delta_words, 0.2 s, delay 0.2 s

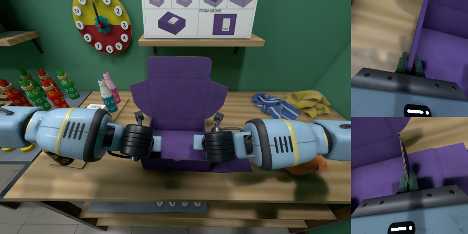R 118 443 337, 3 76 65, 100 0 -5, 3. L -108 440 314, -8 84 54, 100 9 1, 16. Base. Head 0 43. Camera 1251, 0 68 73, 100 0 0

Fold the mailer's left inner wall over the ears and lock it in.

R right 1 down 14 away 2 tipaway 1 close 1 L left 1 down 15 away 2 ccw 1 tipleft 1 close 3 B500500500 E499500
